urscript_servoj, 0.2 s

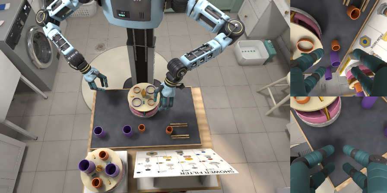R joints 24 61 -49 122 68 -57 68, 403 -137 167, 19 49 -85, 93 -36 0, 14, tips 19 -15 131, 19 15 131, -19 15 131, -19 -15 131. L joints 64 66 -78 118 64 -61 -97, 488 205 222, 37 -22 -90, 84 48 23, 48, tips 18 32 131, 19 -32 131, -19 -31 131, -19 31 131. Torso joints 881. Base. Camera 886 197 1034, -47 -8 -88, -15 99 -1
servoj([0.4264, 1.0683, -0.8597, 2.1297, 1.1836, -0.9944, 1.1889]) # right
rq_move(224) # right
set_thumb([0.019, -0.015, 0.131]) # right
set_index([0.019, 0.015, 0.131]) # right
set_middle([-0.019, 0.015, 0.131]) # right
set_ring([-0.019, -0.015, 0.131]) # right
servoj([1.1114, 1.1444, -1.3621, 2.0614, 1.1206, -1.0597, -1.6987]) # left
rq_move(146) # left
set_thumb([0.018, 0.032, 0.131]) # left
set_index([0.019, -0.032, 0.131]) # left
set_middle([-0.019, -0.031, 0.131]) # left
set_ring([-0.019, 0.031, 0.131]) # left
set_torso([0.881])
set_base([0.000, 0.000, 0.0000])

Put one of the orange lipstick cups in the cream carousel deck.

servoj([0.4275, 1.0667, -0.8603, 2.1280, 1.1828, -0.9958, 1.1890]) # right
rq_move(223) # right
servoj([0.9641, 1.2360, -1.3433, 1.9151, 1.0921, -0.6811, -1.4911]) # left
rq_move(145) # left
set_index([0.019, -0.033, 0.131]) # left
set_base([0.000, 0.000, -0.0001])
